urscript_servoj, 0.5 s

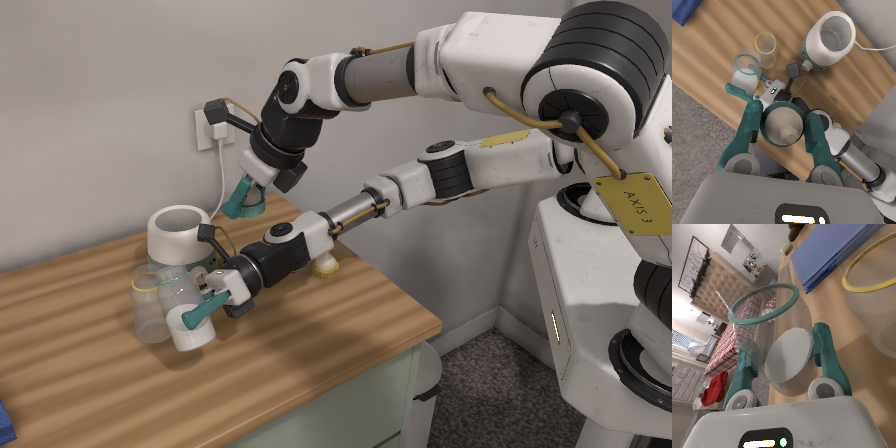R joints 26 114 88 68 -13 9 110, 653 88 973, 59 80 -16, 64 -57 -51, 60. L joints 22 35 53 92 135 -40 30, 577 20 1136, 48 -15 -86, -29 -96 0, 45. Torso joints 735. Camera 367 695 1531, 11 -84 -53, -99 -15 4
servoj([0.4587, 1.9896, 1.5355, 1.1908, -0.2247, 0.1616, 1.9242]) # right
rq_move(41) # right
servoj([0.3784, 0.6116, 0.9172, 1.6035, 2.3518, -0.7036, 0.5194]) # left
rq_move(94) # left
set_torso([0.735])

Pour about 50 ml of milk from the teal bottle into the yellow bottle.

servoj([0.4146, 1.9412, 1.5409, 1.0965, -0.0610, 0.3216, 2.1331]) # right
rq_move(75) # right
servoj([0.3792, 0.6110, 0.9177, 1.6045, 2.3522, -0.7030, 0.5193]) # left
rq_move(128) # left
